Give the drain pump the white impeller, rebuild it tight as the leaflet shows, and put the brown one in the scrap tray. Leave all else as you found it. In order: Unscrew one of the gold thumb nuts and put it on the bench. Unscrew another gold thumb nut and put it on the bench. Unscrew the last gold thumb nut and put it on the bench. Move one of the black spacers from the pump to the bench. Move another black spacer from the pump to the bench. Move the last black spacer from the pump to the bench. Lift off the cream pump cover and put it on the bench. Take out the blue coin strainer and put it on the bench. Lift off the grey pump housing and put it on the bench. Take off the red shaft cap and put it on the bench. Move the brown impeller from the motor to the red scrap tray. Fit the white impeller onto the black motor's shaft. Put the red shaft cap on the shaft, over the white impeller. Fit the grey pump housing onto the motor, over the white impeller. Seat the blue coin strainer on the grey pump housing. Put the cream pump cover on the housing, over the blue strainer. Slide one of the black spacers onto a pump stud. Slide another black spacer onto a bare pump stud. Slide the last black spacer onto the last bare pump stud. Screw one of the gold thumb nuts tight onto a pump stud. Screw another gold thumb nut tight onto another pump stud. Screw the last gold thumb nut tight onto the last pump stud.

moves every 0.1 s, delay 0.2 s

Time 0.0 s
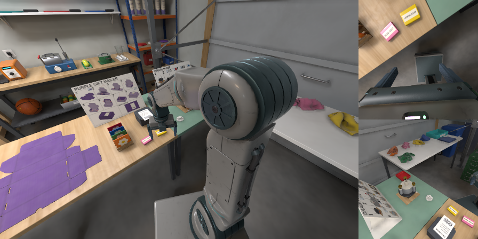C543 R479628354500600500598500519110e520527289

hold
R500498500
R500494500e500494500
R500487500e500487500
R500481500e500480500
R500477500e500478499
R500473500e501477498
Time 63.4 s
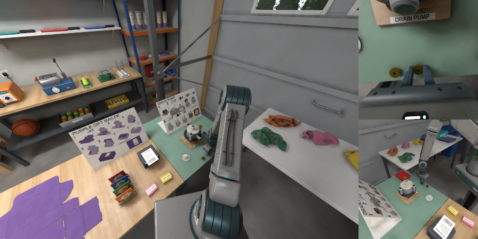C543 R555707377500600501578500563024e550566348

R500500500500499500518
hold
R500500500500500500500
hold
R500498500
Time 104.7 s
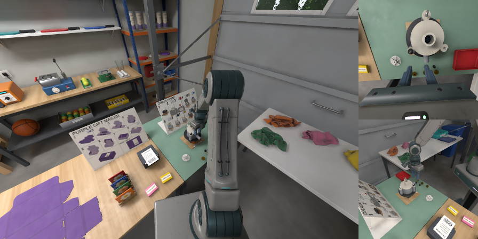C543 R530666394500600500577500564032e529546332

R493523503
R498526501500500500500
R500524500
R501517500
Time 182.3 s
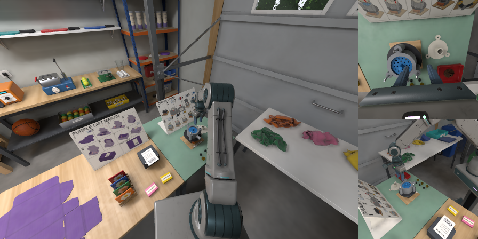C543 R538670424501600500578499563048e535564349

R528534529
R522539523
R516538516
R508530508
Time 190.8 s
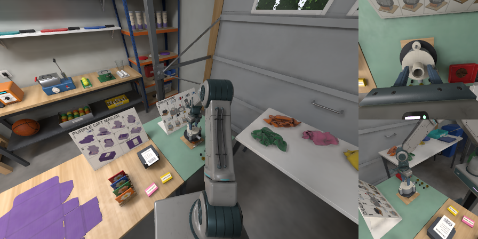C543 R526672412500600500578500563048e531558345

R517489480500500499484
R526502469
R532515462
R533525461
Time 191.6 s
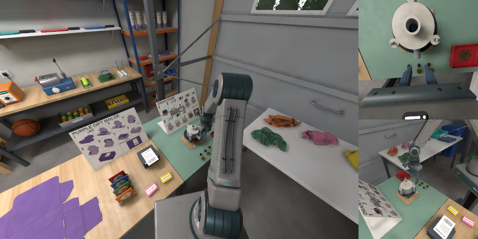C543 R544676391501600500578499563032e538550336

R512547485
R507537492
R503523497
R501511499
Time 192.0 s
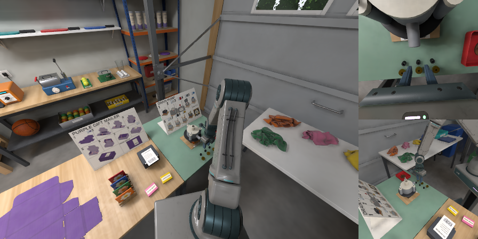C543 R550695383501600500578500563032e544558342

hold
hold
hold
R499503500
R499508500
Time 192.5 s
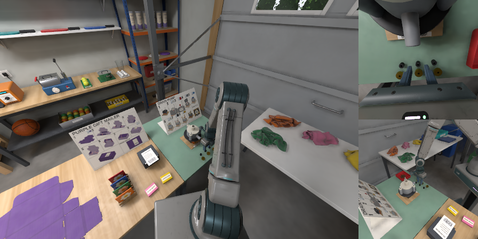C543 R551699383501600500578499563032e545562346

R500515500
R500518501
R500516500
R500511500
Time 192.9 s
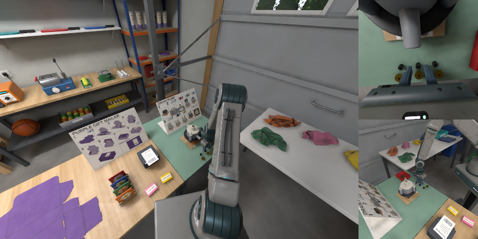C543 R551703383501600500578499563032e545564348

R500506499
hold
hold
R500500500500500500468
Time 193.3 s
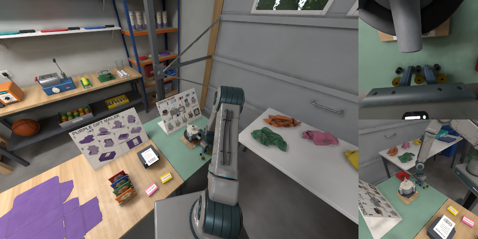C543 R550708383501600500577499563032e545568350

hold
hold
hold
hold
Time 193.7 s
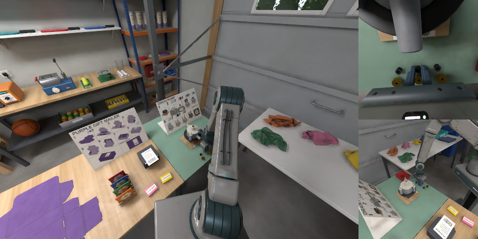C543 R550708383501600500577499563015e545568350

hold
R500496500
R500489500
R499474501
R498460503
R495450507
R492447511
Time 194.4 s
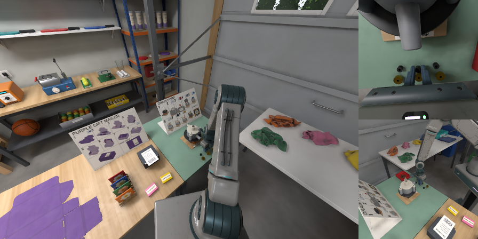C543 R550703383501600500577499563015e545564348

R487448517
R482452521
R477457527
R474462531
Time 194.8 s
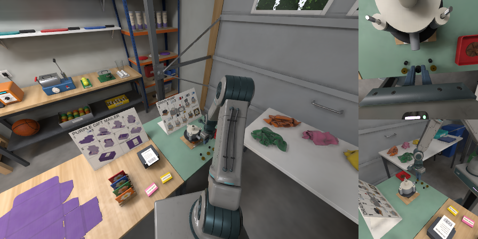C543 R547682387501600500578499563015e542552338

R471469536
R468476539
R466484541
R465490542
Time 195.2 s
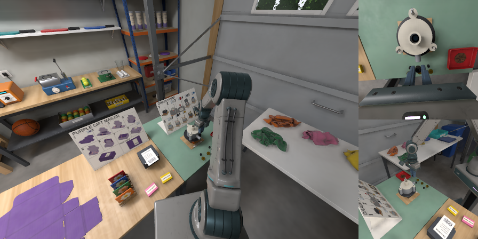C543 R537666399501600500578499563015e536549335

R466499541
R468506538
R477512528
R487513516
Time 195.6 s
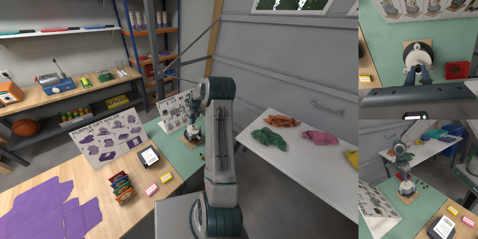C543 R523662416501600499578500563015e529556343

R496508506501500501500
hold
hold
hold
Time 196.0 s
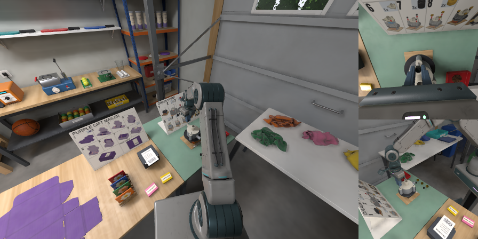C543 R517666424501600500578499563015e526564349

hold
R500502500
R501504499
R501505498
R502505498
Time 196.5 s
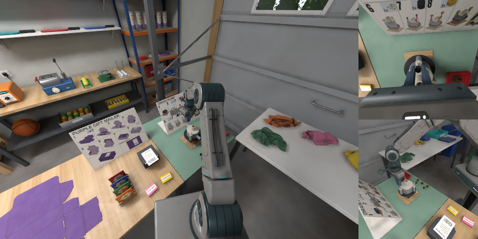C543 R517666424500600500578500563015e526564349

R502506499
R501506499
R500506500
R500506500
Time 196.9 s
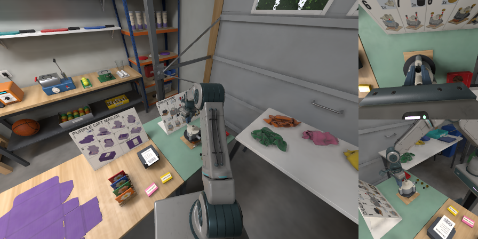C543 R517669424500600500578500563015e526564349

R500506500
R500506500
R500506500
R500506500
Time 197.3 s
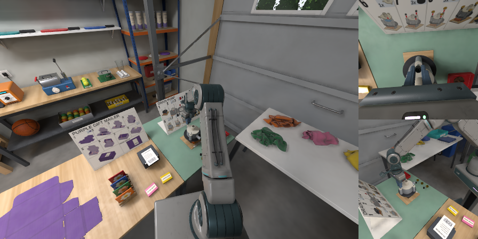C543 R517671423500600500577500563015e526565350

R500506500
R500506500
R500506500
R500506500
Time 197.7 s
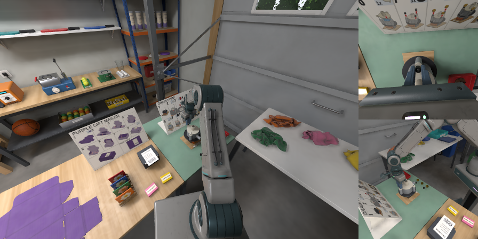C543 R517674424500600500577500563015e526566351

R500506500
R500505500
hold
hold
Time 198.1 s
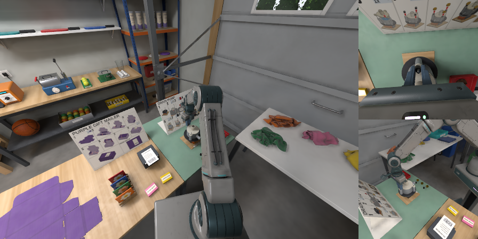C543 R517676424501600500577500563015e526568352

R500500501
hold
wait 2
R500500500500500500517
hold
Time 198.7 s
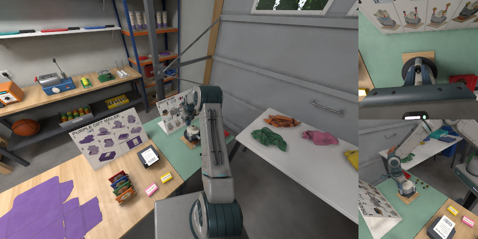C543 R517676424500600500577500563015e526568352

hold
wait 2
R500497500
R500491499
R504481496
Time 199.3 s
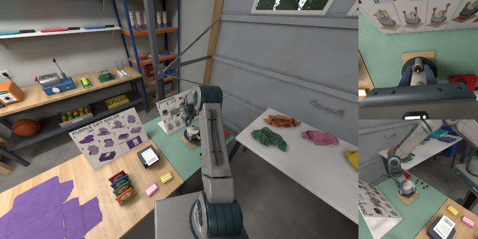C543 R517676424501600500577500563032e526568352

R511470491
R523469483
R534477475
R541491469
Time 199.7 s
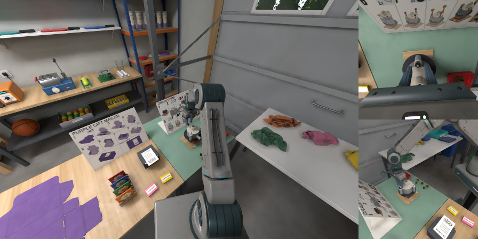C543 R519669422501600500577500563032e527563349

R543501467
R542511468
R541518469
R539525471
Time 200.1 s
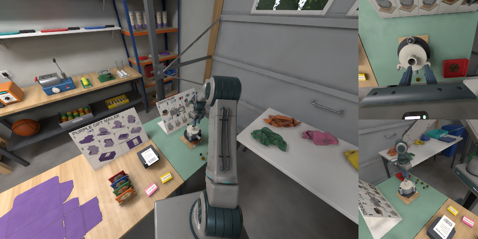C543 R534663411500600500577500563032e535553340

R537531472
R532537475
R527543479
R521546484
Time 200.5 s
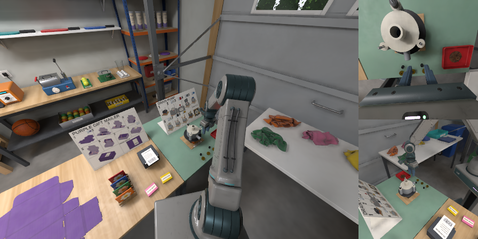C543 R550673399500600500577500563032e543552338

R515548489
R509541493
R503530497
R501516499
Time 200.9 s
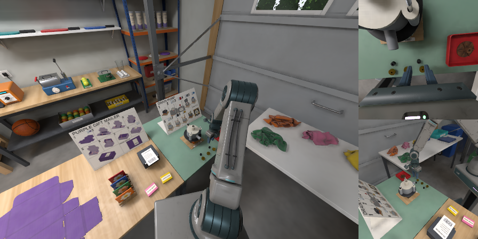C543 R559691391500600500578500563032e550560343

hold
hold
R500500500
R500504500
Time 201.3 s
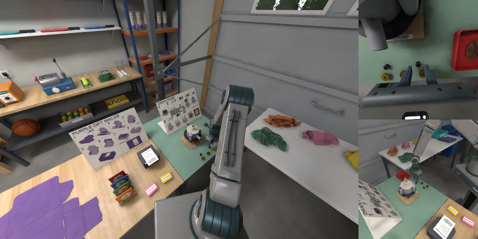C543 R560700391500600500577500563032e552566347

R500509500
R500514499
R500517499
R500516500
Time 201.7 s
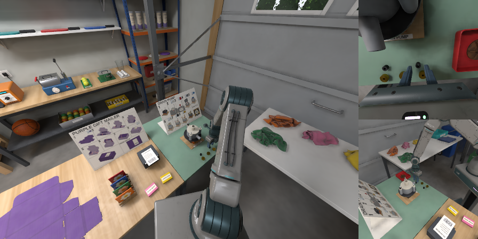C543 R560702391500600500577500563032e552567348

R500512500
R500506501
hold
hold
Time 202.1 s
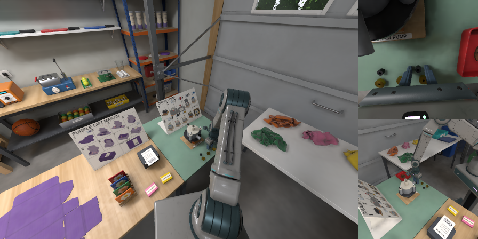C543 R560708390500600500577500563032e552571351

R500500499500500500468
hold
hold
hold
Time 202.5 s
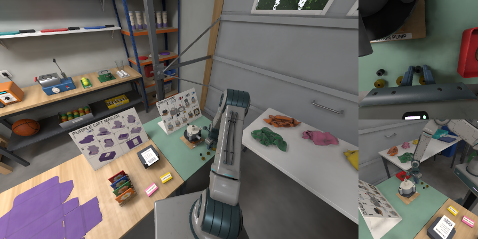C543 R560708390500600500577500563016e552572351

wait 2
R500496501
R499489501
R498475502
R496463504
R493454509
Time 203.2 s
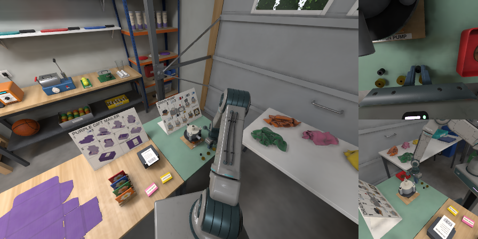C543 R560706391500600500577500563015e552570350

R489452514
R485453519
R481456523
R478460527
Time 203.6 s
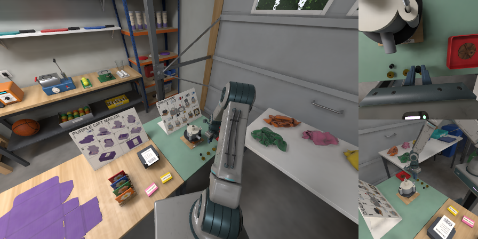C543 R557689394500600500578500563015e549560343

R476464530
R475469532
R475476531
R480488525
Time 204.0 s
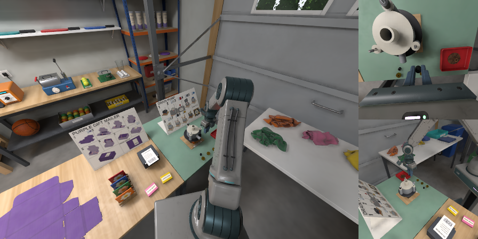C543 R549672404501600500578500563015e543555340

R487497516
R494501507
hold
hold
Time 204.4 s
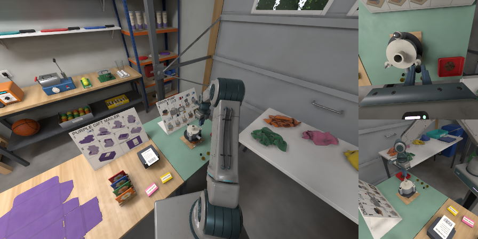C543 R541666414501600500578500563015e538557343

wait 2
R501501500
R501503499
R501505498
R501506497
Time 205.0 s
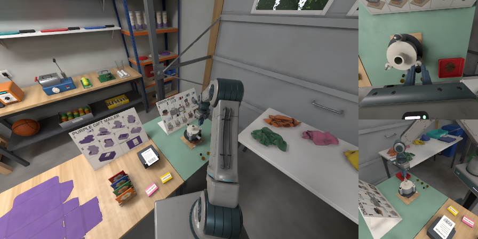C543 R540666415500600500578500563015e538558344

R501506497
R501506499
R500506500
R500506500
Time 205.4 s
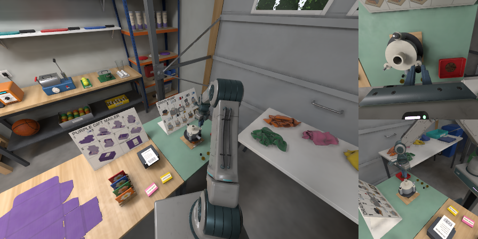C543 R541669414500600500578500563015e538558344

R500506499
R500506499
R500506500
R500506500
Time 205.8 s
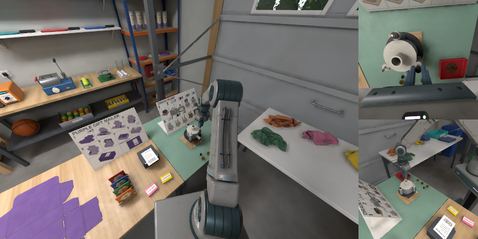C543 R541671414500600500578500563015e539559345

R500506500
R500506500
R500506500
R500506500
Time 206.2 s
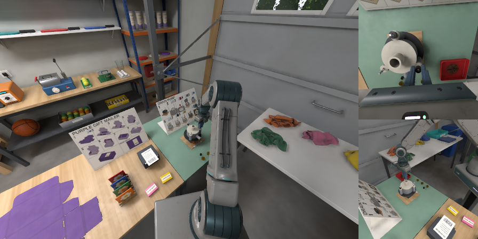C543 R541674414500600500578500563015e539560346

R500506500
R500505500
R500503500
hold
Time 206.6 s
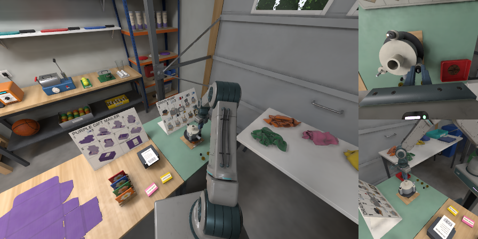C543 R541676414500600500578500563015e539562347

hold
R500500500
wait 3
R500500500500500500517
hold
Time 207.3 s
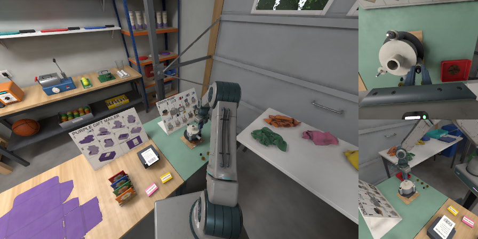C543 R541676414500600500578500563015e539562347

hold
hold
R500499500
R500494500
R500486499
